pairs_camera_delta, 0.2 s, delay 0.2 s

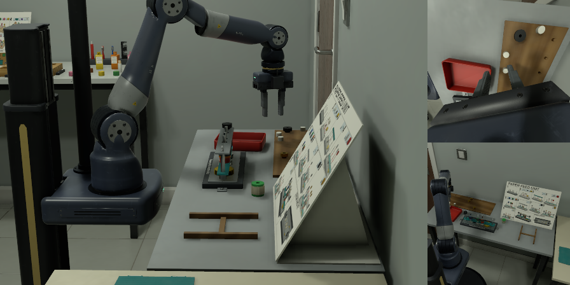R 177 -92 2130, 2 97 26, 96 -9 28, 39. Base. Camera 570, -2 -96 -27

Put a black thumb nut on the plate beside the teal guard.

position x=+44 y=+3 z=+63 rotation rx=+0.1 ry=-13.3 rz=-3.8 | base forward=+0 left=+0 turn_left=+0.0
